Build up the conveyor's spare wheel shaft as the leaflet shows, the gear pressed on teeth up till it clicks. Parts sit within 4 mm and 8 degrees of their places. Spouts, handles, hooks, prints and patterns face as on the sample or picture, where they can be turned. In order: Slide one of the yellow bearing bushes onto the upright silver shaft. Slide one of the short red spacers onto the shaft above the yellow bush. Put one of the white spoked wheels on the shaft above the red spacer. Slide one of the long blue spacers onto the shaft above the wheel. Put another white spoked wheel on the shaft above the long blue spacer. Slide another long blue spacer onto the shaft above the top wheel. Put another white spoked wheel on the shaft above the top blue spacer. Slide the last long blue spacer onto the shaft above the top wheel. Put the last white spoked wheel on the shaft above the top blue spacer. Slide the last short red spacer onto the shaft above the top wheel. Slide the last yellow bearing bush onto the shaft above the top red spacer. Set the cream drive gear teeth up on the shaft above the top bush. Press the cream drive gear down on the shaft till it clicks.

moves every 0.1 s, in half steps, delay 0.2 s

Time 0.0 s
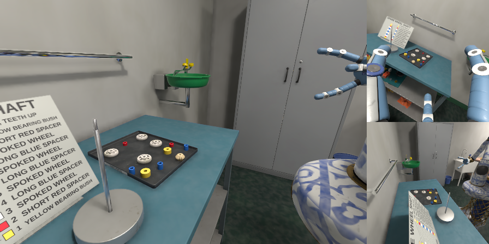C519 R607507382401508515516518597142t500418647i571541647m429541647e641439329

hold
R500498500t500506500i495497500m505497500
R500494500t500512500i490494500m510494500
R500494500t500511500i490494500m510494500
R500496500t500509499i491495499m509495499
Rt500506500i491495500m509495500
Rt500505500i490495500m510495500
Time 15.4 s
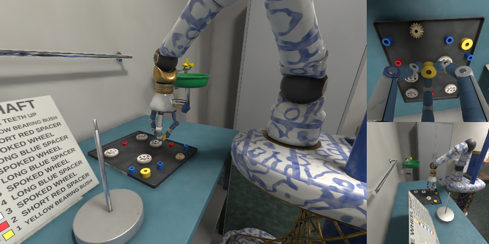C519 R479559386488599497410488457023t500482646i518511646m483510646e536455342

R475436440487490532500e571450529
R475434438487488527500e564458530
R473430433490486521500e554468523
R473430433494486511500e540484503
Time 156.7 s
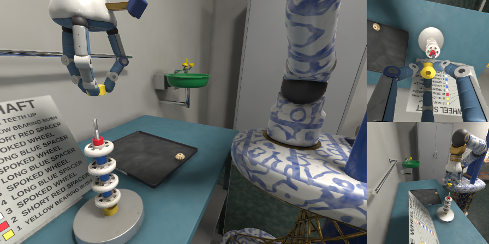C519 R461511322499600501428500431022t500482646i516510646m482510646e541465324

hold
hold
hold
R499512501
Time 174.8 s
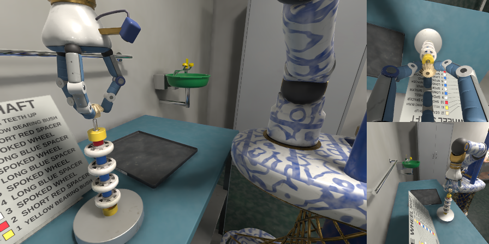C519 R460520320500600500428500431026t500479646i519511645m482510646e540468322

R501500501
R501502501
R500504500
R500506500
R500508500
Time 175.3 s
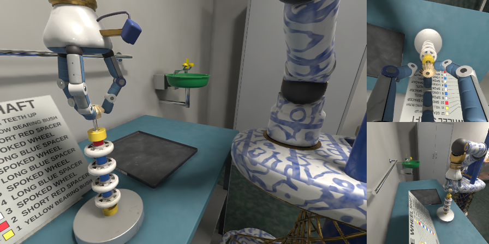C519 R460520320500600500428500431026t500479646i519511645m482510646e540468322

R500508500
R501510501
R501510501
R500510500e499510493
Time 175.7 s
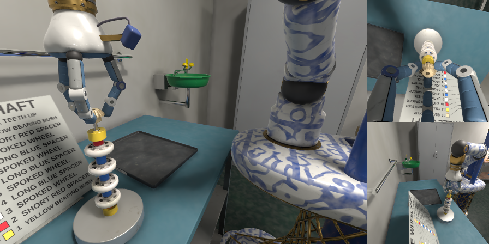C519 R460522320500600500428500431026t500479646i519511645m482510646e540468321

R501512501
R501512501
R501508501
R500506500i484487491
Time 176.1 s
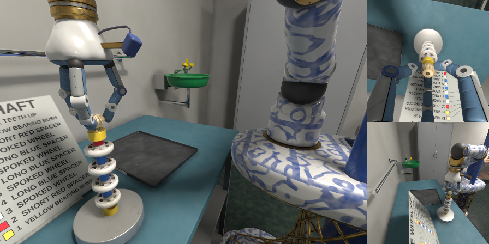C519 R460524320500600500428500431026t500480646i519511645m481510646e540470320

R500504500
R501504501
R500500500
hold
hold
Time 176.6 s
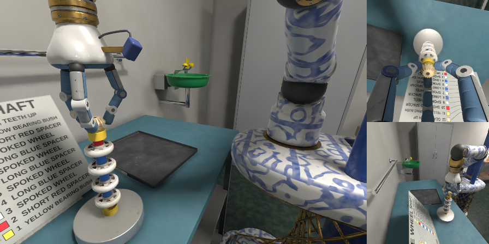C519 R460525320500600500428500431026t500480646i519511645m482510646e540470320

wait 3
Rt500515493i484488491m516487490
R501500501t500507497i492494496m508494496
Rt500499500i500500501m500500501
Ri501500500m499500500
Rt500499500i501500500m499501500
Rt500498500i502500499m499501499
Rt500497500i502501500m498501500
Ri502501500m498501500
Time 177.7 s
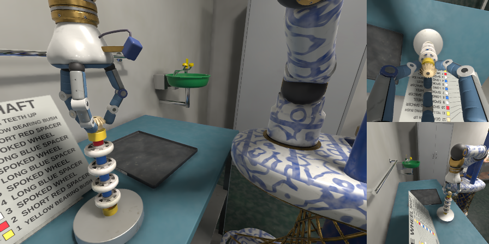C519 R460525320500600500428500431031t500477646i521512646m480512647e540470320

R500498500
Rt500499500m498501500
Rt500498500
R500494500i501501500
R501486501t500499500
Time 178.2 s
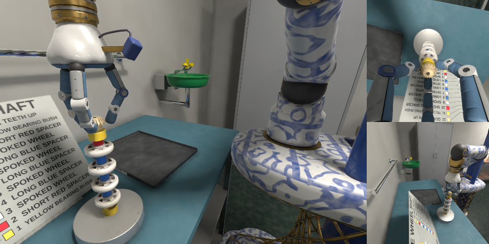C519 R460525320500600500428500431036t500474646i523513646m477513646e540470320

R501478501t500506500i496498500m505497500
R500476500t500511500i491495500m510494500
R500480500t500511500m510494500
R500488500t500510500i490494500m510494500
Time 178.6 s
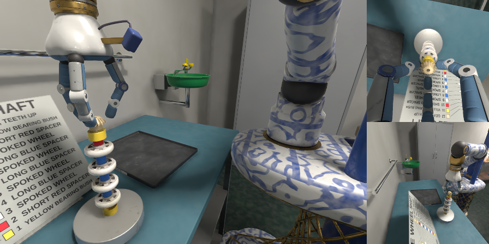C519 R460522320500600500428500431033t500476646i522513646m479512646e540469321

Rt500502499i497498499m503498498
Rt500507497i491495496m510494495
R501502501t500502500i497498500m502499500
Rt500502500i496498499m504498499
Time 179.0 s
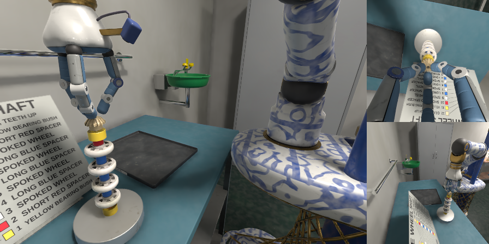C519 R460520320500600500428500431012t500486646i512507646m489506646e540468322

R500502500t500506497i491495495m508495495
R500504500t500499501i501501501m499501501
R500506500t500503499i496497498m504498498
R500510500t500498502i503502503m496503503
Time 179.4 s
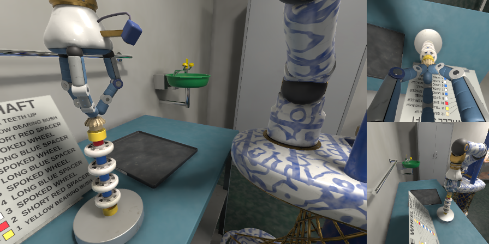C519 R460520320500600500428500431000t500491644i507504643m494503643e540468322

R500512500t500501500i498499500m502499500
R500514500t500506497i492496496m508496496
R500518500
R500520500i493497496m507497496
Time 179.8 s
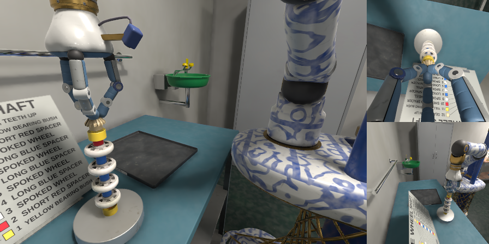C519 R460521320499600500428499431001t500490645i507504644m493503644e540468321

R500522500t500502499i498499499m502499499
Ri498499500m502499500
Rt500501500
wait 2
R499516499
R499510499
R500504500t500499500i500500501m500500501
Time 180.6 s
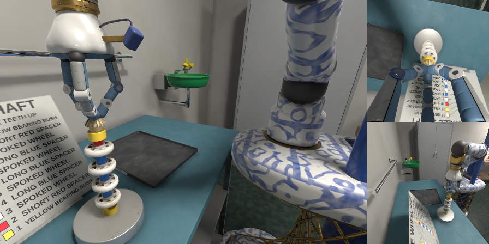C519 R460522320499600500428499431000t500492644i506503643m494503643e541468321

R500498500t500491501i508505502m492505502
R500498500t500484502i516510503m484510503
Rt500483501i517510502m483511502
Rt500489501i514509502m484510502
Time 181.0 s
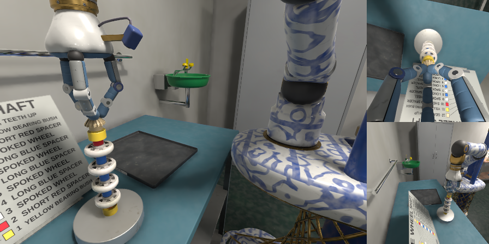C519 R460522320500600500428500431003t500489645i508504644m493503644e541468321

R500502500i506504501m492504501
Rm498501500
R500502500
R500504500m501500500
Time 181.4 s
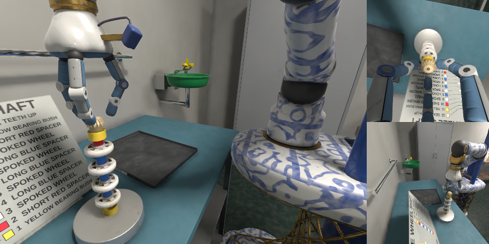C519 R460522320500600500428500431040t500472647i524514647m475514646e540468321

R500508500
R500510500
R499512501e499510493
R499512501
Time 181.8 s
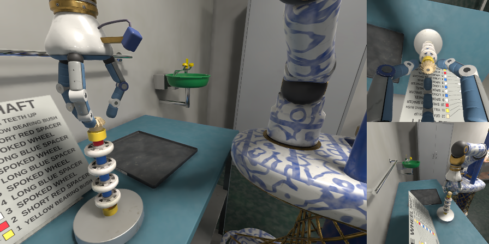C519 R460523320500600500428500431040t500472647i524514647m476514646e540468321

R499512499
hold
R500502500
Rt500504500i497498500m503498500
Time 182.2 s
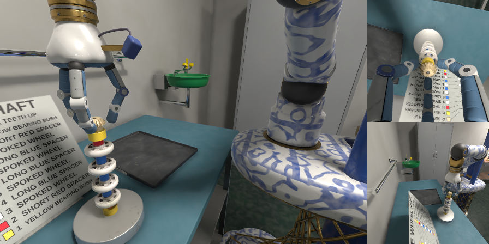C519 R460525320500600500428500431040t500472647i524514647m476514646e540470320

Rt500505500i495497500m504497500
Rt500505500
Rt500505500i495497500m504498500
Rt500505500i495497500m504498500
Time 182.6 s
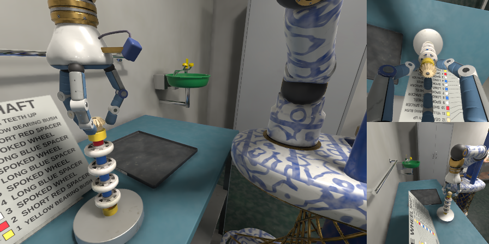C519 R460526320500600500428500431035t500475647i522513647m478513647e540470320

Rt500501500i499499500m504498500
Rt500503498i495497497m504498498
Rt500507497i491494495m508495496
Rt500509496i489493494m509495495
Rt500507497i492495496m507496497
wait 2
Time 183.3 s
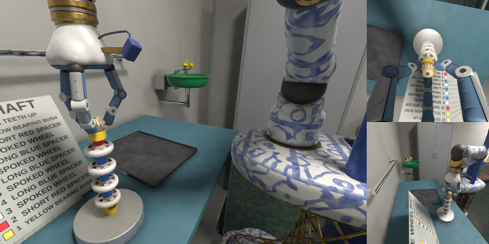C519 R460526320500600500428500431028t500478646i519511647m481511646e540470320

hold
R500496500
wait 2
Rt500506498i493495497m506496497
Rt500502499i498498499m502499499
Rt500499500i501500500m499500500
Rt500499500i501501500m499501500
Rt500498500i502501500m498501500
Rt500498500i502501500m498501500
Rt500496500i504502500m496502500
Rm497502500
hold
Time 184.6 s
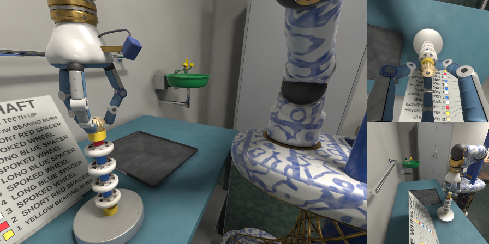C519 R460525320500600500428500431032t500476647i521512647m479512647e540470320

hold
R501496501
R501478501
R503458503499500501500
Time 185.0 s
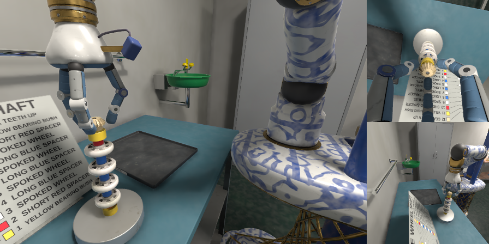C519 R460525320500600500428500431040t500472647i524514647m476514647e540470320

R515448518489500506500
R528450534479500510500e545446517
R534464540474500514500e555440519
R532480538473500515500e558440524
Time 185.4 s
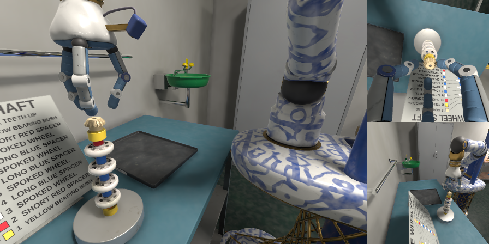C519 R462516322497600494428494431040t500472647i524514647m476514647e543465322

R532488538472500517500e556444531
R534492540472498517500e552448538
R532496541472500517500e551450545
R532498541473500518500e548452551
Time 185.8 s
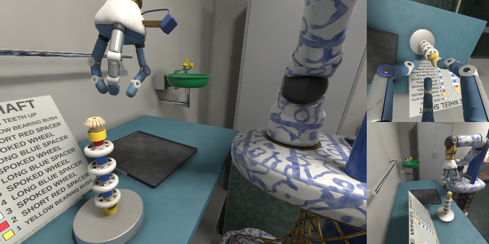C519 R468512330484595473430470435040t500472647i524514647m476514647e555452328

R535498541479500515500e546458550
R535498538484500513500e541466544
R527500530491500508500
R515500518
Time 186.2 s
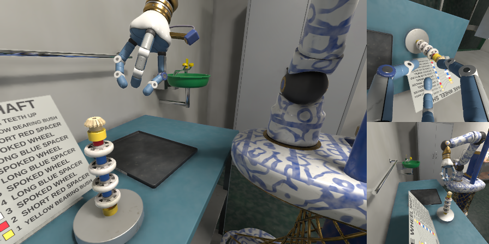C519 R474511338474587458435452442040t500472647i524514647m476514647e566442339

R506500509
hold
hold
hold
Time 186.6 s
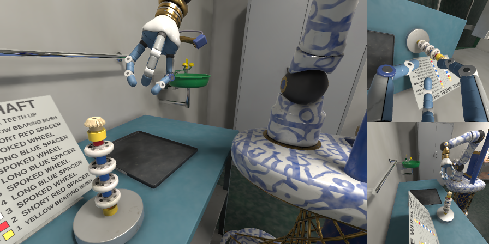C519 R478511343470584454437447444040t500472647i524514647m476514647e570439343

hold
hold
hold
hold
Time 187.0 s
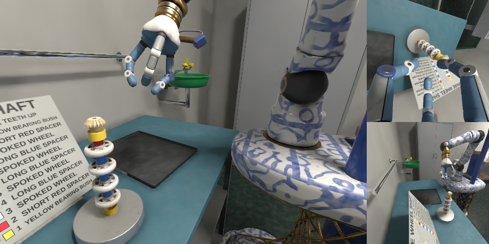C519 R478511343471584454436447444040t500472647i524514647m476514647e570439343

hold
hold
hold
hold
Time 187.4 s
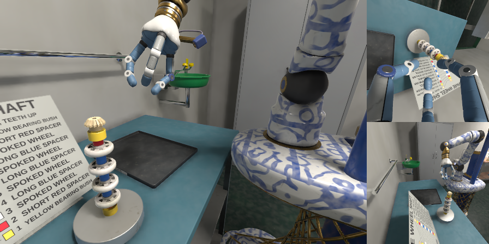C519 R478511343471584454436447444040t500472647i524514647m476514647e570439343

done
